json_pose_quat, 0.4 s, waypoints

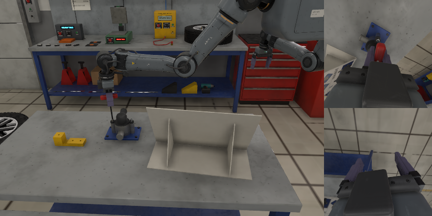R 527 -170 1046, 9 1 -100, 0 -100 -1, 94. L 205 782 1041, 0 0 -100, 100 6 0, 22. Base. Camera -866 709 1554, 87 -14 -47, -17 -98 -2
{"right": {"position": [0.527, -0.170, 1.046], "rotation": [0.007, -0.999, 0.000, -0.046], "gripper": 0.094}, "left": {"position": [0.205, 0.782, 1.041], "rotation": [0.000, -0.685, -0.728, 0.000], "gripper": 0.022}, "base": [0.000, 0.000, 0.000]}

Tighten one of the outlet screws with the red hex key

{"left": {"position": [0.206, 0.783, 1.042], "rotation": [0.000, -0.282, -0.960, 0.000], "gripper": 0.000}}
